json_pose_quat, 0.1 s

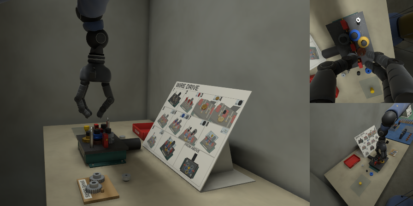R 552 -102 153, -4 2 -100, -91 42 5, 19, tips 0 -22 176, 15 20 178, -15 20 178. Camera 341 -1029 323, 44 89 -14, 90 -44 3
{"arm": {"position": [0.552, -0.102, 0.153], "rotation": [0.012, 0.539, -0.842, -0.022], "gripper": 0.019, "thumb": [0.000, -0.022, 0.176], "index": [0.015, 0.020, 0.178], "middle": [-0.015, 0.020, 0.178]}}

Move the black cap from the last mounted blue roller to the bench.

{"arm": {"position": [0.551, -0.143, 0.148], "rotation": [0.014, 0.434, -0.900, -0.029], "gripper": 0.020, "middle": [-0.015, 0.021, 0.178]}}
